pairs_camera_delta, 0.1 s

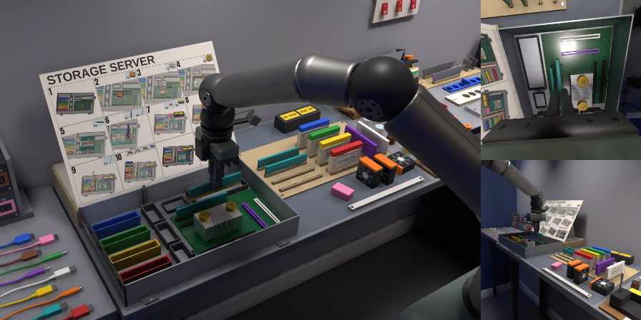R -55 47 1192, -5 82 57, 53 51 -68, 5. Camera 825, 4 -82 -57

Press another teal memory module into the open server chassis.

position x=-15 y=+28 z=+5 rotation rx=-0.1 ry=-0.2 rz=+0.1 grip=-5
